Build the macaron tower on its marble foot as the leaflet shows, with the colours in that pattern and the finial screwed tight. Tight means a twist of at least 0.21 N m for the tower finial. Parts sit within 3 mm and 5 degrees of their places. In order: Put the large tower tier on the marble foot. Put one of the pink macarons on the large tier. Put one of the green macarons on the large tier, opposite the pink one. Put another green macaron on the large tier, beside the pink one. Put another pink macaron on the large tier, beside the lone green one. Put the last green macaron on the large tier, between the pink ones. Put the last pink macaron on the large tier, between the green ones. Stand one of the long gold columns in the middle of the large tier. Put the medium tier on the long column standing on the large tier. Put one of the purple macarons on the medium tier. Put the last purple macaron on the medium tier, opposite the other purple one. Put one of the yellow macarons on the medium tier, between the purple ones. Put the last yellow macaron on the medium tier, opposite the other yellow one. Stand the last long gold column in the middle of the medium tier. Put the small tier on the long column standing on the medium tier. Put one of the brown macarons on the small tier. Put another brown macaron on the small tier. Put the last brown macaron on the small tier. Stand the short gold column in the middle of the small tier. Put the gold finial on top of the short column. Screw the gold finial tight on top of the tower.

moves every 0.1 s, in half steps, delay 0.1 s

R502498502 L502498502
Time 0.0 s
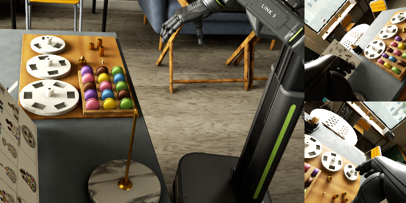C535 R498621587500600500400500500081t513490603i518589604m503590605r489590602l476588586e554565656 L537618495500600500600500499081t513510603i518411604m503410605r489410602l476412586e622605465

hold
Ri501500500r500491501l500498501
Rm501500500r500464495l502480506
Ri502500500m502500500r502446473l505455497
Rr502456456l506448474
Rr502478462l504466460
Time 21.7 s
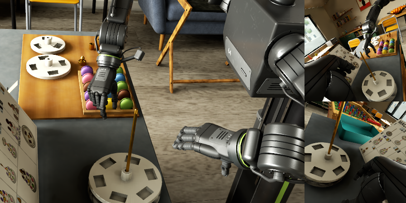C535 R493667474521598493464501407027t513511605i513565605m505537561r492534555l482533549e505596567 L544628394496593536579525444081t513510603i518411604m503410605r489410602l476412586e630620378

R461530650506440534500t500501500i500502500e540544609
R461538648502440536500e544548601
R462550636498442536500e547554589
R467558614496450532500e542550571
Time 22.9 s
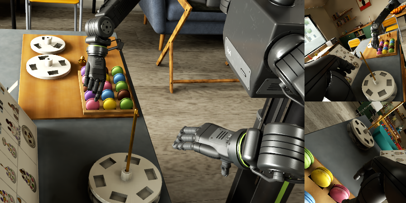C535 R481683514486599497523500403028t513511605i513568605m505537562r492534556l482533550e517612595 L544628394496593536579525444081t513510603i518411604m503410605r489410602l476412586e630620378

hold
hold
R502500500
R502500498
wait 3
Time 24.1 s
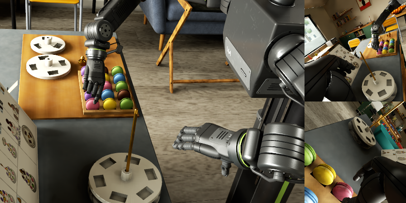C535 R480688514487599497523500403023t513515605i513564605m505537562r492534556l482533550e517614594 L544628394496593536579525444081t513510603i518411604m503410605r489410602l476412586e630620378

Rt500501500i500499500m500501500r500500499l501500500
Rt500507499i501493499m500500499l500500499
Rt500498500i500502500m500500501r500500501l500500501
hold
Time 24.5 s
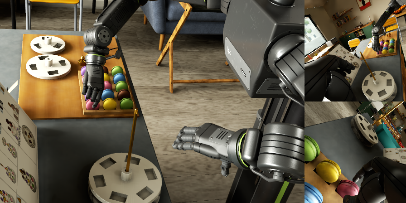C535 R480691514486599497523500403016t513520604i513559605m505537562r492534555l482533550e517616593 L544628394496593536579525444081t513510603i518411604m503410605r489410602l476412586e630620378

Ri499503501
hold
Rt500505500i500496500l500500499
Ri500495500
Ri500494500
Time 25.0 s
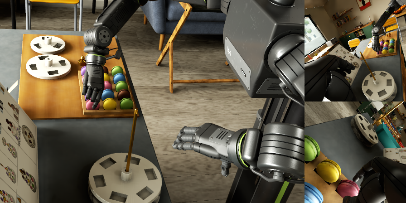C535 R480691514486599497523500403019t513517604i513561605m505537563r492534556l482533551e517617593 L544628394496593536579525444081t513510603i518411604m503410605r489410602l476412586e630620378

Rt500504500i500495500
Rt500504500i500495500
Rt500501500i500498500r500500499
Rt500505499i501494499m500500499r500500498
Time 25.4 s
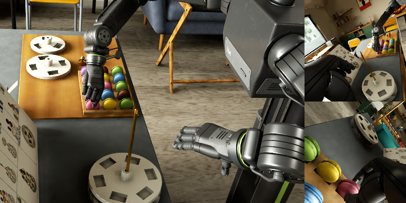C535 R480691514486599497523500403012t513522605i513556606m505537563r492534556l482533550e517616593 L544628394496593536579525444081t513510603i518411604m503410605r489410602l476412586e630620378

Rt500507498i501492497m500500497r500500497l501500498
R502488502t500509498i501490497
R502468502i501491498m500500497r500500497e500478504
R515452489500490506500m500500497l500500498
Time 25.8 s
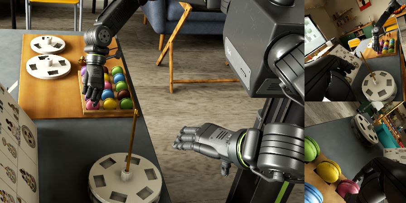C535 R480691514486599497522500403011t513522604i513554605m505537560r492534553l482533548e517616593 L544628394496593536579525444081t513510603i518411604m503410605r489410602l476412586e630620378

R536446468497474516500t501508498i501492498r500500498
R564454438494460526500m500500497r500500498l500500498
R588464407492452530500
R601476386490450529500e467488446
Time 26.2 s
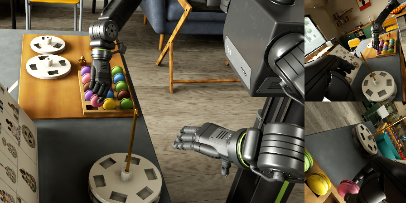C535 R485683508478597493536501407011t513522604i513554605m505537557r492533551l482533546e516612593 L544628394496593536579525444081t513510603i518411604m503410605r489410602l476412586e630620378

R606486372488454527500m500500498r500501498l500501499e458490425
R604490366489458523500
R600492360487464519500
R597492357487468515500
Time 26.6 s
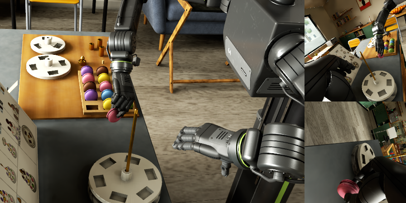C535 R501681487467593481558504418011t513522604i513554605m505537555r492534549l482534545e511610583 L544628394496593536579525444081t513510603i518411604m503410605r489410602l476412586e630620378

R591492353487474513500m500501500r500501499l500501499
R583490351489478511500
R573486346489484509500e484522357
R563484341490490505500
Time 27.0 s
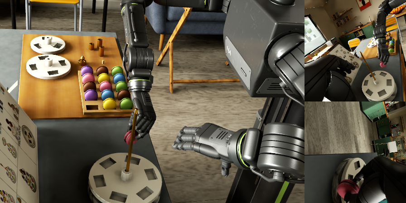C535 R514679463464589471569504428011t513522604i513554605m505538554r492535548l482535544e505613564 L544628394496593536579525444081t513510603i518411604m503410605r489410602l476412586e630620378

R554482337
R541482342492502500500
R527486355494506498500
R515496385494506498500e532538400
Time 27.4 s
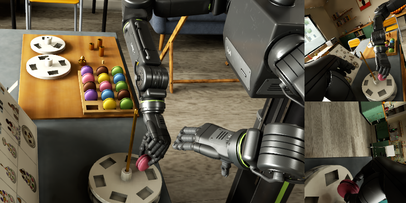C535 R523677437464587467571503429011t513522604i513554605m505538554r492535548l482535544e505616539 L544628394496593536579525444081t513510603i518411604m503410605r489410602l476412586e630620378

R505512420494504498500e532554436
R501520456494502500500e524554469
R497518482e515538489
Re506518496
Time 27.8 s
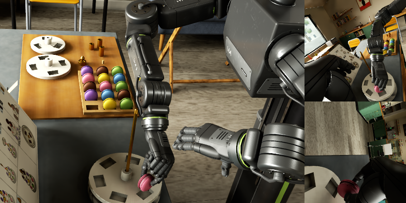C535 R524679424464587465569500428011t513522604i513554605m505538554r492535548l482535544e510623527 L544628394496593536579525443081t513510603i518411604m503410605r489410602l476412586e630620378

hold
hold
hold
R504512508500490500500e506520504
R507524512500482500500t500507499i501494499e510536509
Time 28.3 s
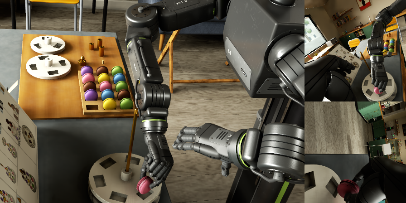C535 R523680424464586465569500428011t513522604i513554605m505538554r492535548l482535544e510625526 L544628394496593536579525444081t513510603i518411604m503410605r489410602l476412586e630620378

R507530512500482500500t500506499i501495499m500500501r500500501l501499501e514544509
R508528508t500505499m500499502r500500502e514542505
R504522504l501499502e512532503
R502514502i500495499m500499502r500500502e512528501
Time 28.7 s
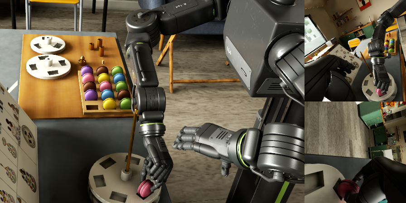C535 R524684425467586462575500434011t513522605i513555606m506537555r492535549l482534545e512631528 L544628394496593536579525444081t513510603i518411604m503410605r489410602l476412586e630620378

R502508502t500504499i500496499
Rm500500502l500500501
hold
Rr500499501
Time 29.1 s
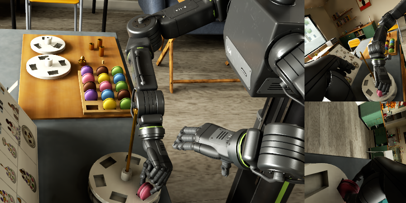C535 R524686425467586462575500434011t513522604i512555606m506536557r492535551l482534546e513634528 L544628394496593536579525444081t513510603i518411604m503410605r489410602l476412586e630620378

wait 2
R500498502500504500500
R500498500498506500500
R498498498498510500500
R498498496498510500500e508516496
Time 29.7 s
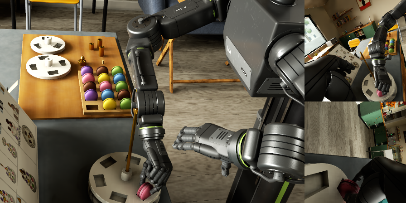C535 R524686425467586462574500433011t513522604i512555606m506536558r492534552l482534547e513634528 L544628394496593536579525444081t513510603i518411604m503410605r489410602l476412586e630620378

R498498496500512500500
R498498496500510500500e512524497
R498498498500508500500
hold
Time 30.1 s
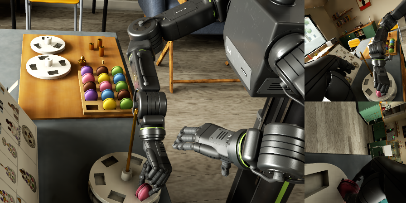C535 R523686424465586464570499429011t513522604i512555606m506536558r492534552l482534547e514636528 L544628394496593536579525444081t513510603i518411604m503410605r489410602l476412586e630620378

hold
hold
hold
R502498502500500502500t500502500i500498500
Rt500501500i500499500
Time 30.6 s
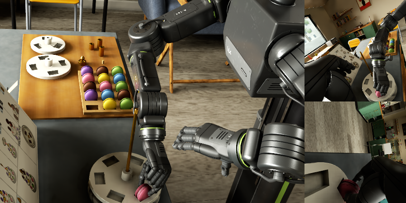C535 R523686423464586465569499428011t513522604i512555606m506536558r492534552l482534547e515638528 L544628394496593536579525444081t513510603i518411604m503410605r489410602l476412586e630620378

Rt500499500i500501500
Rt500498500i500501500
R502496502t500497500i500502500
R502490504500502498500t500497500i500503500
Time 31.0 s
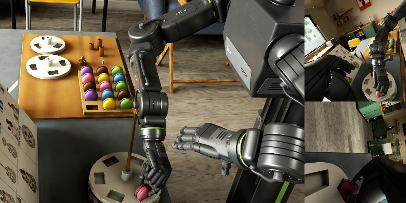C535 R523686423463586465569500428014t512521605i512557606m506536558r492534552l482534547e515638528 L544628394496593536579525444081t513510603i518411604m503410605r489410602l476412586e630620378

R502472508502504496500t500492500i500509500m500500502r500500501l500500501
R499458520506508494500t500491500i500510499r500500502l500499502
R493458558511514489500t500493500
R486470599515520481500m500500502r500500502l500499502
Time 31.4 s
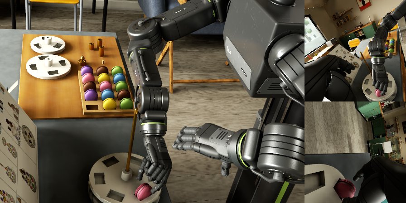C535 R523682425464587467567500426026t512513605i512566606m506536560r492534553l482533548e514637528 L544628394496593536579525444081t513510603i518411604m503410605r489410602l476412586e630620378

R478484639517524477500i500501500m500500502
R474496663517526475500r500500502l500500501
R472504675515526477500
R472506677515524477500e501486658
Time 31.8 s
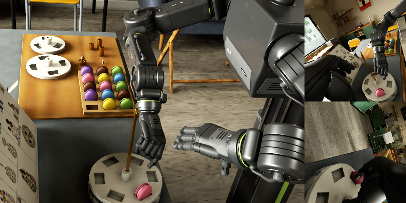C535 R520679446471594479557499418029t512511605i512568605m506536562r492534555l482533549e510635544 L544628394496593536579525444081t513510603i518411604m503410605r489410602l476412586e630620378

R472506677513522479500e513478659
R471504679513522479500
R469502679513522479500
R469500681511522479500
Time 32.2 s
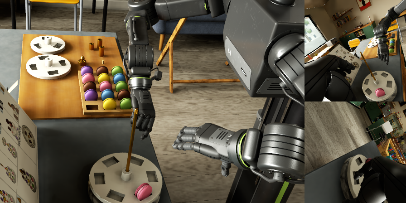C535 R515680474480597488546499411029t512511605i512568605m506536562r492534556l482533550e511633570 L544628394496593536579525444081t513510603i518411604m503410605r489410602l476412586e630620378

R468498678511524481500
R468498676509524481500
R468500664509524481500
R471504645509522481500
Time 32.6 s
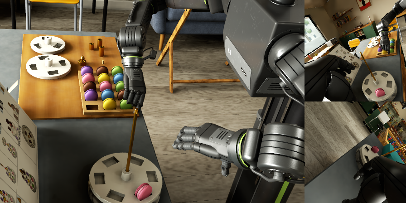C535 R510680502490599495534499406029t512511605i512568605m506536562r492534556l482533550e521627594 L544628394496593536579525444081t513510603i518411604m503410605r489410602l476412586e630620378

R477514611507518482500
R486522575507516486500
R492520542
R497512520502506496500
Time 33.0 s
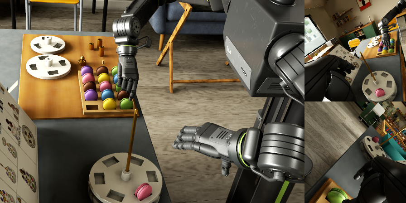C535 R507682520498600500524500403029t512511605i512568605m506536562r492534556l482533550e530623606 L544628394496593536579525444081t513510603i518411604m503410605r489410602l476412586e630620378

hold
hold
R502500502
hold
R502510500t500505500i500495500e494498496
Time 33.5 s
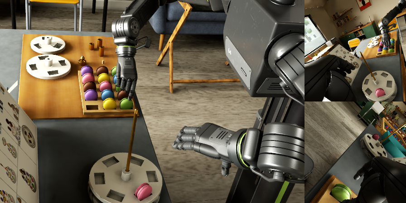C535 R506683521499600500522500402029t512511605i512568605m506536562r492534556l482533550e532623607 L544628394496593536579525444081t513510603i518411604m503410605r489410602l476412586e630620378

R500526498500500498500
R500540498t500505500i500495500
R502544498
R502538498t500503500i500497500m500500499r500500498l500500499
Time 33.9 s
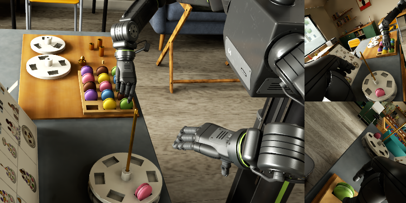C535 R506688521500600500522500402022t512515605i512563605m506536562r492534556l482533550e531624606 L544628394496593536579525444081t513510603i518411604m503410605r489410602l476412586e630620378

Rt500501500i500499500m500500501r499500500l501500500
Rt500503500i500497500m500500499r500500499
Rt500500499i500501500m500500501r500500501l500500501
Rt500500499i500501500
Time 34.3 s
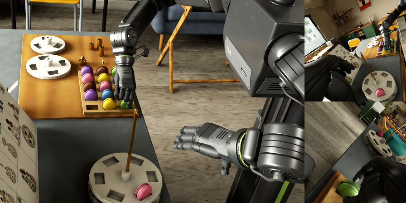C535 R506691520500600500522500402018t513518605i512560605m506536561r492534555l482533550e530626605 L544628394496593536579525444081t513510603i518411604m503410605r489410602l476412586e630620378

Rt500499500i500501500
Rt500502500i500497500
Rt500504501i500495500
Ri500495500
Rt500504500i500495500
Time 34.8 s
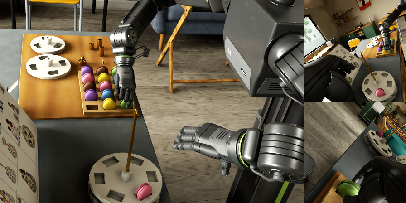C535 R506691520500600500522500402015t513520604i513559605m506536562r492534556l482533550e530626605 L544628394496593536579525444081t513510603i518411604m503410605r489410602l476412586e630620378

Rt500505500i500495500
Rt500505500i500495500
Rt500503499i500497499
Rt500507498i501493498m500500498r500500498l501500498
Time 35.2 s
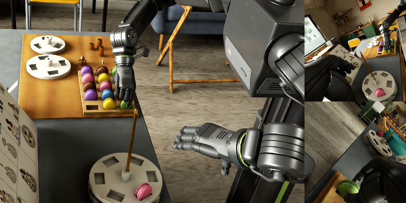C535 R506691520500600500522500402011t513522605i512556606m506536562r492534556l482533550e530626605 L544628394496593536579525444081t513510603i518411604m503410605r489410602l476412586e630620378

R502496502i502492498m500500497
R502480502t501509498i502491498r500500497
R502460498498498502500m500500497l501500498
R502448474496490508500m500500497r500500498
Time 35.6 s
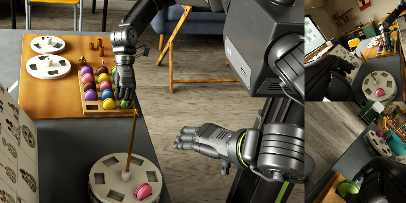C535 R506690520500600500522500402011t512522605i513555606m506536560r492534553l483533548e530626606 L544628394496593536579525444081t513510603i518411604m503410605r489410602l476412586e630620378

R499446444491484512500i500492498r500500498l500500498
R496458402489478515500m500500497r500500498l500500498
R494472369487476515500e433520414
R493482347487476515500m500500498r500500498l500501499
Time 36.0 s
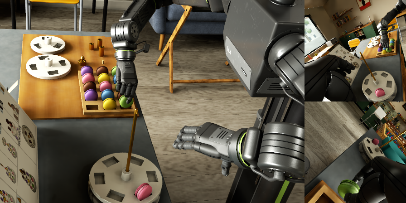C535 R505683510494600496531498405011t513522605i512555606m506537556r492534551l483533546e527625602 L544628394496593536579525444081t513510603i518411604m503410605r489410602l476412586e630620378

R492486337487476517500
R492484335489474517500
R490480335489472519500
R490478335489470521500m500501499r499501499l500501499e451508349
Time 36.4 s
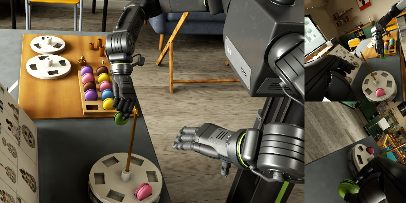C535 R503680484487599489544495410011t513522605i512555606m506537555r492534549l482534545e515629584 L544628394496593536579525444081t513510603i518411604m503410605r489410602l476412586e630620378

R490476337489468523500e461500347
R489480351489468523500e474498358
R490488371489468523500e487500375
R493506409489472521500
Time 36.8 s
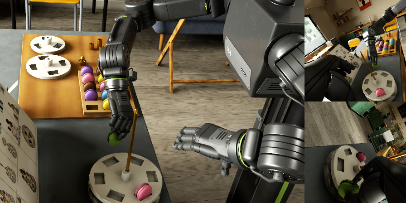C535 R501677459479596480559497420011t513522605i512555606m506538554r491535549l482535544e508630560 L544628394496593536579525444081t513510603i518411604m503410605r489410602l476412586e630620378

R497520444491478518500
R499522476
R500514492496494506500
hold
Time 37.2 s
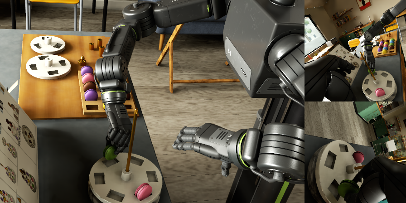C535 R500680449474593474569499427011t513522605i512555606m506538554r491535549l482535544e508632548 L544628394496593536579525444081t513510603i518411604m503410605r489410602l476412586e630620378

hold
hold
R504510504500504500500
R506520504500506500500t500506498i501493498m500500501r500501500
R506526504t500506499i501494499l500500501
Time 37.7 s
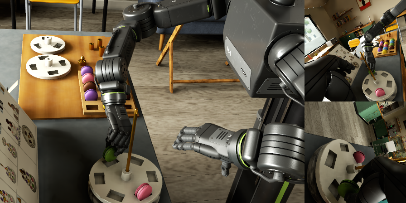C535 R500680448473592473569499427011t513522605i512555606m506538554r491535549l482535544e509633548 L544628394496593536579525444081t513510603i518411604m503410605r489410602l476412586e630620378

R504526504t500505499i501495499m500499502r500500501
R504520502r500500502l500499502
R502514502t501504499m500500502
R502508502i500495499m499500502
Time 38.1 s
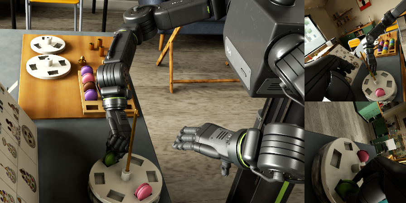C535 R501685449473593474567499426011t513522605i513555606m506537556r491535550l482534545e510635548 L544628394496593536579525444081t513510603i518411604m503410605r489410602l476412586e630620378

Ri500496499r500500501l501500501
Rt500504499
Rm500500501
Rr500499501
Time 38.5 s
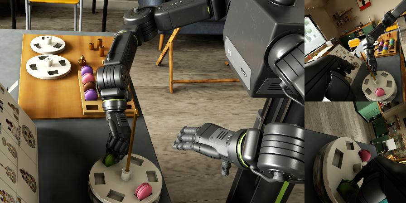C535 R501686449473592474567499426011t513522604i512555606m505537557r491535551l482534546e510635548 L544628394496593536579525444081t513510603i518411604m503410605r489410602l476412586e630620378

Rm500500501
Rt500502500i500498500
Rt500500501i500500501m500500499r500501499
Rt500499500i500501500m500500499
Rt500498500i500502500
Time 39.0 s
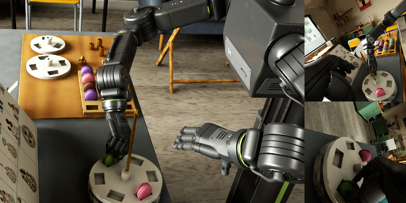C535 R501686449473592474567499426013t513521605i512556606m505536557r492535552l482534547e510635548 L544628394496593536579525444081t513510603i518411604m503410605r489410602l476412586e630620378

R502496502t500498499i500502499
R502492502t500497500i500503500
R502480506500504500500t500492500i500509500m500500502r500500501l500500501
R501464510502508498500t500491500i500510500m500500504r500500502l500499502
